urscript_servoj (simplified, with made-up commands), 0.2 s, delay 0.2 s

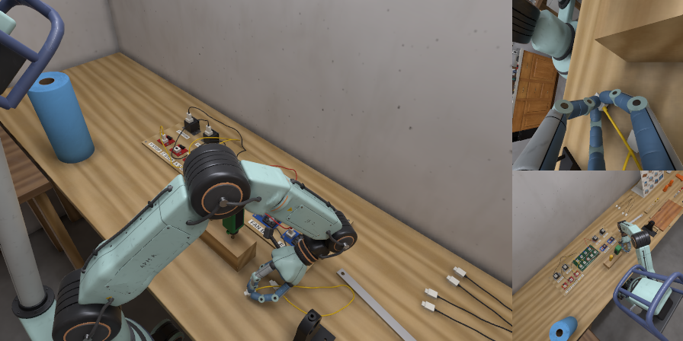R joints 29 31 95 2 97 -5, 262 -169 887, -71 36 -61, 54 -27 -80, 4, tips 0 -3 144, 13 4 145, -12 4 145. Torso joints 153. Base. Camera -55 -434 1679, 55 48 -69, 68 -73 4
servoj([0.5130, 0.5372, 1.6497, 0.0320, 1.7002, -0.0949])
rq_move(248)
set_thumb([0.000, -0.003, 0.144])
set_index([0.013, 0.004, 0.145])
set_middle([-0.012, 0.004, 0.145])
set_torso([0.153])
set_base([0.000, 0.000, 0.0000])

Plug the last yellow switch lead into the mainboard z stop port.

servoj([0.4963, 0.3846, 1.6628, -0.0062, 1.6361, -0.0386])
rq_move(254)
set_thumb([0.000, 0.005, 0.140])
set_index([-0.009, -0.003, 0.132])
set_middle([0.009, -0.004, 0.132])
set_base([0.000, 0.000, 0.0001])
